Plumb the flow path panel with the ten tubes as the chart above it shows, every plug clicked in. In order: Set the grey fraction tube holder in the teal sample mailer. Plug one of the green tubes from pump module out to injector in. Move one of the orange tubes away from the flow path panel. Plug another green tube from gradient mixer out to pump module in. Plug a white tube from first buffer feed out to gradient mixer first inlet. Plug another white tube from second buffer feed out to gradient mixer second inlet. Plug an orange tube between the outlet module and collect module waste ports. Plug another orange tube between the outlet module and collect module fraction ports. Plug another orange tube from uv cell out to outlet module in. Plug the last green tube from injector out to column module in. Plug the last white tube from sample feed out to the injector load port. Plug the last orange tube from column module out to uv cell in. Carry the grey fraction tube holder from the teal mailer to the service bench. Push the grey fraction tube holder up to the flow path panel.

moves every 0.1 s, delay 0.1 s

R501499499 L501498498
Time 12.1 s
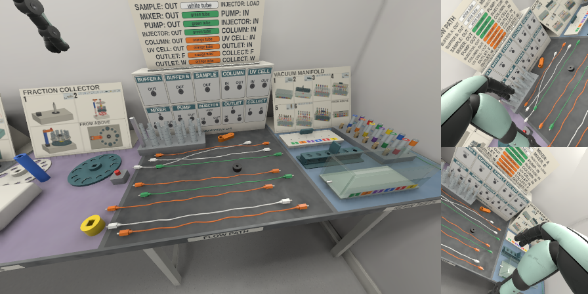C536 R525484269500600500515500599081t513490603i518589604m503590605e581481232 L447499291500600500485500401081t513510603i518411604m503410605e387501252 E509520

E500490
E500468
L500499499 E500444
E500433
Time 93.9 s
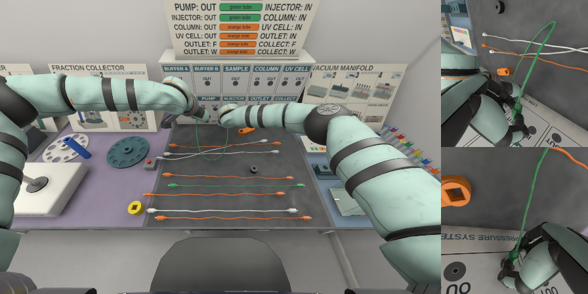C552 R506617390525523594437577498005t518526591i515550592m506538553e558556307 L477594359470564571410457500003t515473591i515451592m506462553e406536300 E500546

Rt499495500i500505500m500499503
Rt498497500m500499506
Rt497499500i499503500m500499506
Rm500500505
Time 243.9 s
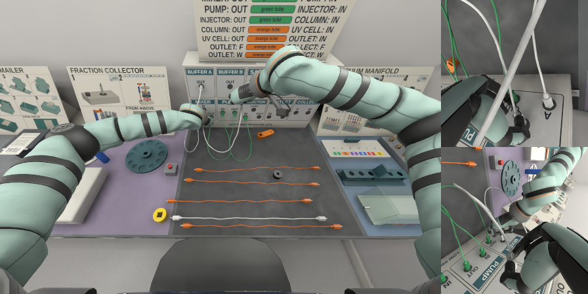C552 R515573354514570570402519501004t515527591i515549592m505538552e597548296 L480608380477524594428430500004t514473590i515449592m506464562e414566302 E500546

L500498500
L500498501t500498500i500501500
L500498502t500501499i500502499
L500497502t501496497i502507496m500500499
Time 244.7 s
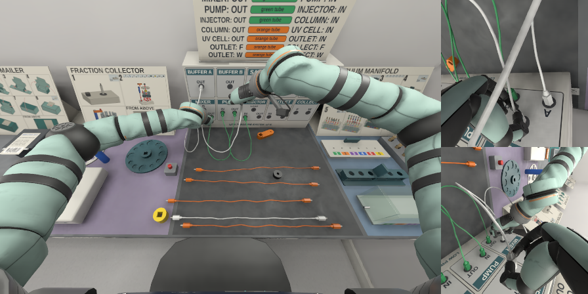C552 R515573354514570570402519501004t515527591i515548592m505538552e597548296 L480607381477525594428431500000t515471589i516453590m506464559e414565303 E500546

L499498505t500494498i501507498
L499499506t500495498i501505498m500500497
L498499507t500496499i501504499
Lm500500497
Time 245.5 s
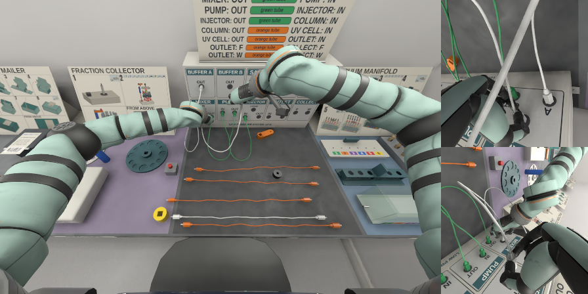C552 R515573354514570570402519501004t515527591i515549592m505538552e597548297 L480607382477525594428431500001t516472589i516454589m506463553e415565304 E500546

Lt500492498i501506499
hold
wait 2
L499500506t499493498i500504499
Lt499494498
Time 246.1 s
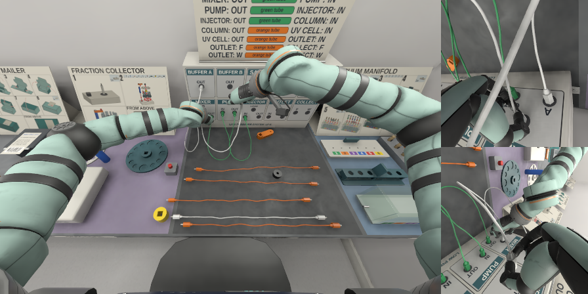C552 R515573354514570570402519501004t515527591i515548592m505538552e597548297 L480607382477524594428431500001t516472589i516454590m506463552e415565304 E500546

hold
L498499508
L498499509i501505499
L498500509t499493498i501507498
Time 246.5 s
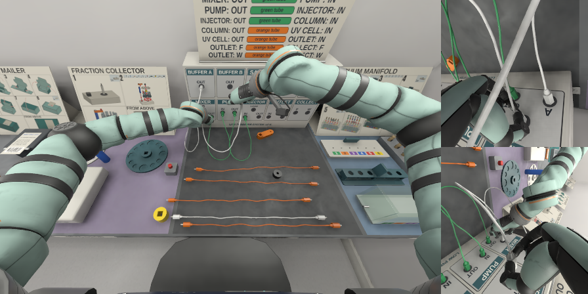C552 R515573354514570570402519501004t515527591i515548592m505538552e597548297 L480607383477524594428431500001t516472588i516454589m506463552e416565304 E500546

L497500510t500491497
L497500511i502508497
L497500512
L497501512t499490497i500509497
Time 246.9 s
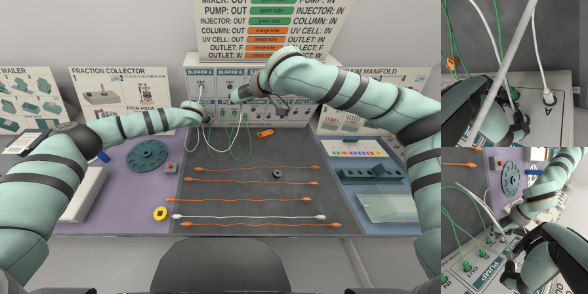C552 R515573355514570570402519501004t515527591i515549592m505538552e597548297 L480607384477524594428431500000t517471588i520454590m506463552e416565304 E500546

L497500509t499491498i497507497
L497500510t499492499i496506498
Lt501494500i497505498
L500499511
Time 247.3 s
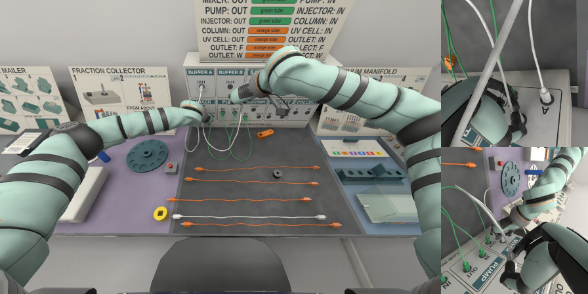C552 R516573355514570570402519501004t515527591i515548592m505538552e598548298 L480607385477525594428431501000t512470587i517455589m506463552e417565305 E500546

Lt503495500
hold
hold
hold
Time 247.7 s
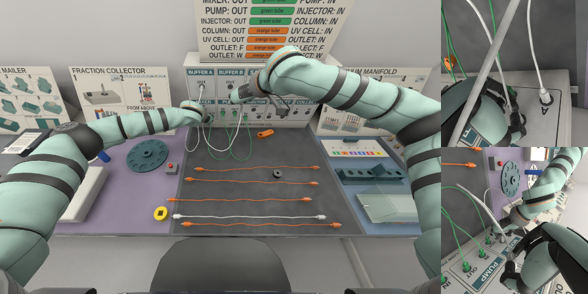C552 R516573355514570570402519501004t515527591i515548592m505538552e598548298 L480608385477524594428431500000t513470586i517455589m506463552e416565305 E500546

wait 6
R500500503 L500498507
R497501503 L500498504t501498500i500502499
R494501502 L500498502t500501500i500499500
R491500502 L500498499t500502500
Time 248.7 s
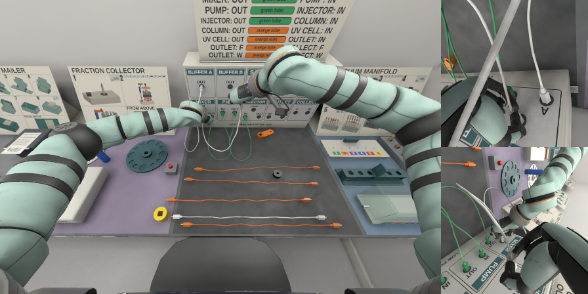C552 R514574355514570570402519501004t515527591i515548592m505538552e596549298 L479607383477524594428431500000t513470586i518455589m506463552e415565303 E500546

R488500504 L500497495t500503500i500498500
R487501508 L501495489t500503501i500497501
R490502514 L503490480t500506502i499492501m500501502
R494503519 L505485473t501505503i498491502m500500505
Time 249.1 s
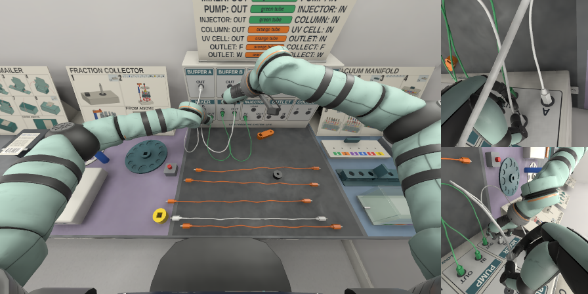C552 R509575358514570570402519501004t515527591i515548592m505538552e590549299 L480606378477524594428430500005t512475587i517451590m506463553e413565301 E500546

R497505523t502508497 L505479469497497500500i498492502m500500505
R499506525t502509496i502491495 L504476469494494500500t501502502i498495501m500500505
R501505525501500501500t501511495i502490494 L503479473491492500500m500500505
R501505523t501512494i502488493 L500482477489490500500t501501501
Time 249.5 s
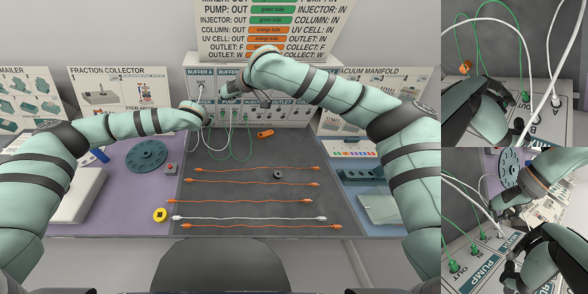C552 R508578369514570570402518501004t515527591i515548592m505538552e585552302 L481598367472530591428431500013t513478590i515443591m506463559e412560302 E500546

R500504520t501514493i503487492 L498484480488488501500m500500503
R500502517t502515492i503486490 L497485481488488501500
R500500513i501486490 L498486483489490500500
R500499510 L498488485491492500500
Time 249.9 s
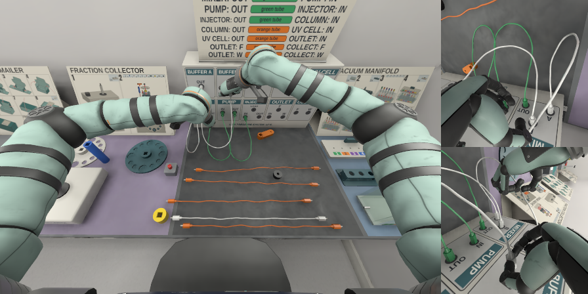C552 R508580378513570570402518501004t516527591i515548592m505538552e581553303 L480592357456546577428430501014t514479590i515442591m506463562e414552304 E500546

R500499506t500512494i502490493 L498491489494494500500
R500499503t500507497i501494496 L499494494496496500500
R500499501 L500497497
L500498498
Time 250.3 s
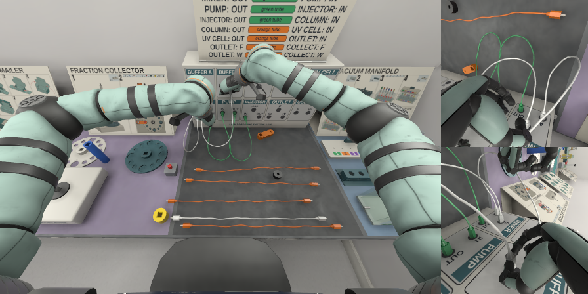C552 R508580381513570570402518501004t516527591i517548591m505538552e579554304 L479590354452551571428430501014t514479590i515442591m506463562e415549305 E500546

hold
hold
hold
hold
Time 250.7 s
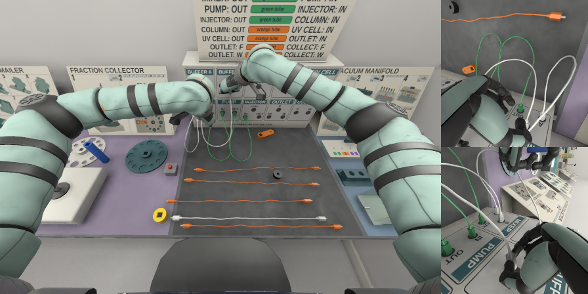C552 R508580381513570570402518501004t516527591i516548591m505538552e579554304 L479590354452551571428430501014t514479590i515442591m506463562e415549304 E500546

hold
R501498498
hold
hold
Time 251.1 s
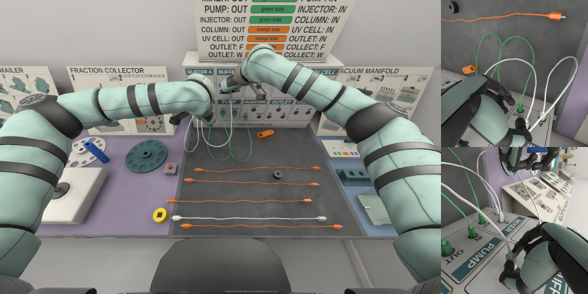C552 R509580381514570570402518501004t516527591i516548591m505538552e579554304 L479590354452551571428430501014t514479590i515442591m506463562e415549304 E500546

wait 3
R499498499
R498497500
hold
R499497500
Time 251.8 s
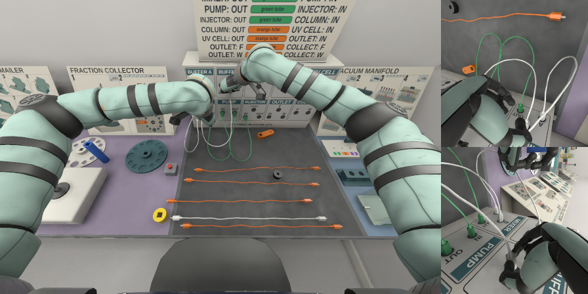C552 R508580381514570570402518501004t516527591i516548591m505538552e579553304 L479590354452551571428430501014t514479590i515442591m506463562e415549304 E500546

R499498501
R500498501
R500498502
R500498502
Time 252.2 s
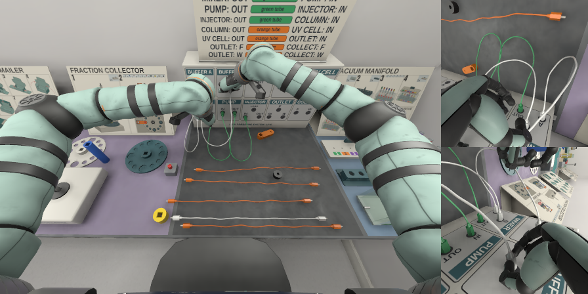C552 R508579382513570570402518501004t516527591i516548591m505538552e578553304 L479590354452551571428430501014t514479590i515442591m506463562e415549305 E500546

R500498502t500508496
R500497502501500499500t500510495i501492496
R500497502505499499500t500511494i501491495
R500499501510498500500t500513494i501489494
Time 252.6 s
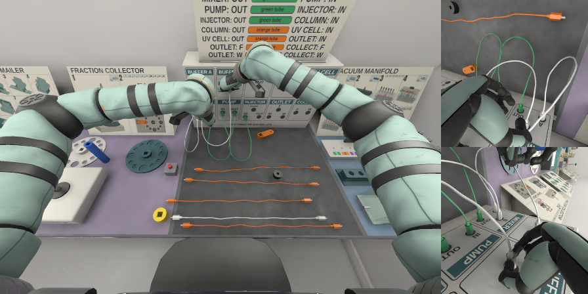C552 R508579383514567573402519501004t517527590i516548591m505538552e578553305 L479590354452551571428430501014t514479590i515442591m506463562e415549305 E500546

R501500501514497500500t500514493i502488493
R501500501516497500500t500515492i501487492
R500499500517497500500
R500498501517497500500
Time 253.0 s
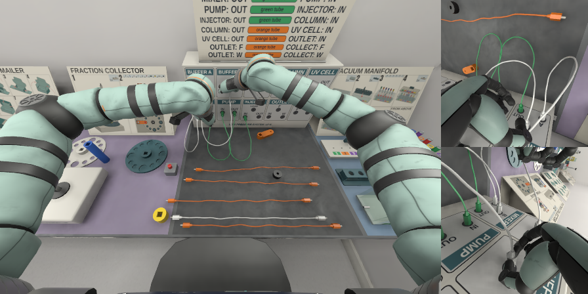C552 R508579384510547588402519501004t517527590i516548591m505538552e583559302 L479590354452551571428430501014t514479590i515442591m506463562e415549305 E500546

R500498500515497500500
R500498500512498500500
R500498500507499500500
hold
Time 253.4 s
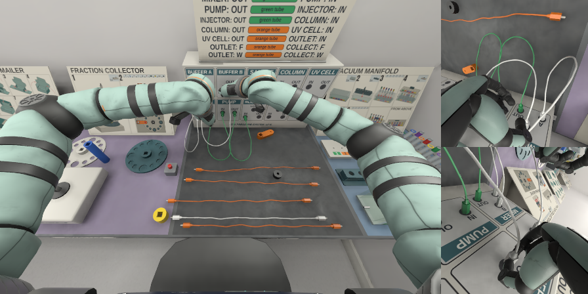C552 R508578383508534594402519501004t517527590i515548591m505538552e585565300 L479590354452551571428430501014t514479590i515442591m506463562e415549305 E500546

R500498501
hold
hold
R501498501500498500500t499518490i503484490m500499501
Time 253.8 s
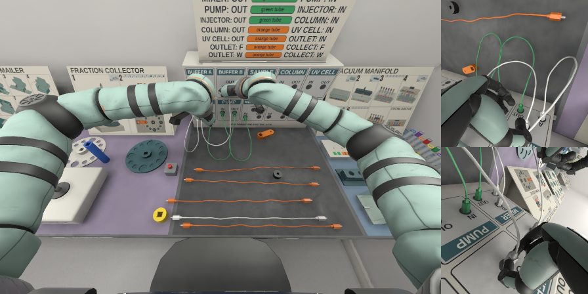C552 R508578384508534594402519501004t517527590i515548591m505538552e585565300 L479590354452551571428430501014t514479590i515442591m506463562e415549305 E500546

R501498501500496500500t500524484i505479484
R501498502t501525483i505478483
R501498504t501526482i505477482
R501498505
